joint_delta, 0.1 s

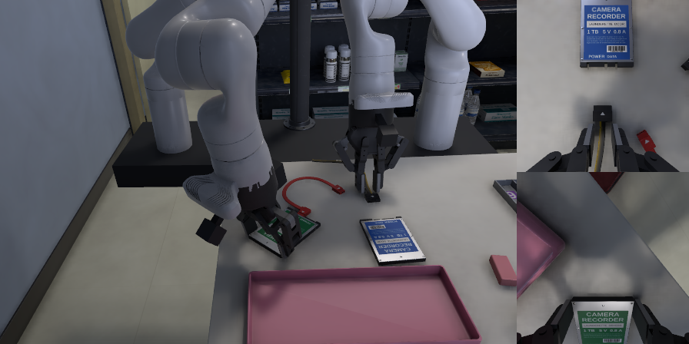R joints 54 61 64 84 -62 85 -23, 508 -66 21, -19 16 -97, -65 -76 0, 69. L joints 90 39 66 130 -55 32 7, 359 114 27, 24 3 -97, 12 -99 0, 21. Camera 983 -32 437, -84 -7 -53, -6 100 -5

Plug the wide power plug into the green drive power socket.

R499500500499500501500490 L500500500500500500500479
